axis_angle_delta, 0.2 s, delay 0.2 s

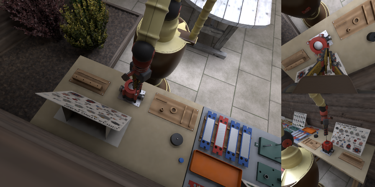R 459 17 1019, 1 0 -100, 45 89 0, 4. Base. Camera 827 124 1756, -41 -9 -91, -39 92 8

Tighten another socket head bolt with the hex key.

position: 0.4 0.2 -0.1; rotation: 0.00 0.00 -1.00 49.2; gripper: 0.0
base: 0.0 0.0 0.0
